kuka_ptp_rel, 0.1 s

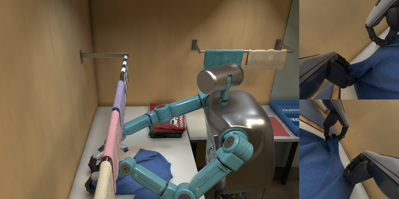R joints 85 -3 -78 31 78 -27 -15, 745 43 22, 26 15 -95, 70 65 30, 0, tips 16 42 123, 21 54 125, 4 52 124. L joints 52 12 -22 82 4 -62 24, 719 194 33, 31 1 -95, -95 -2 -31, 20, tips 15 -29 124, 21 -65 125, 4 -64 125. Torso joints 199. Base. Camera 453 1142 986, 1 -89 -45, -100 -1 0

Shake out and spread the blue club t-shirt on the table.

L: PTP_REL {A1 0.52, A2 -0.17, A3 0.00, A4 -1.02, A5 0.09, A6 0.48, A7 -0.16}
L: GRIP(25.6)
L: SET_thumb({thumb_x 0.0, thumb_y 1.1, thumb_z 0.0})
L: SET_index({index_x 0.0, index_y -1.3, index_z 0.0})
L: SET_middle({middle_x 0.0, middle_y -1.4, middle_z 0.0})
